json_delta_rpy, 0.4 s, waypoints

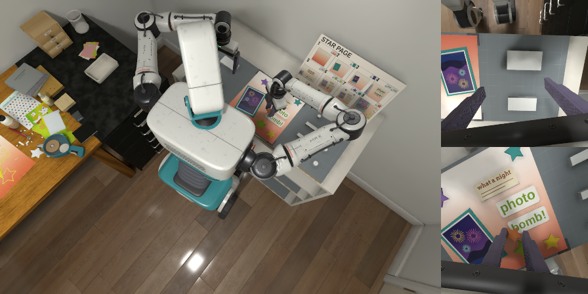R 397 -141 71, 0 -1 -100, -66 -75 1, 33. L 444 168 151, 0 0 -100, -4 100 0, 128. Base. Camera -201 -217 1152, 27 16 -95, 53 -85 1

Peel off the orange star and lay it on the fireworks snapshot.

{"right": {"position": {"x": -24.8, "y": 73.8, "z": -16.6}, "rotation": {"roll": 0.4, "pitch": 0.2, "yaw": -9.7}, "grip": 0.22}, "left": {"position": {"x": -0.1, "y": 0.0, "z": 0.1}, "rotation": {"roll": -0.1, "pitch": 0.0, "yaw": 0.0}}}
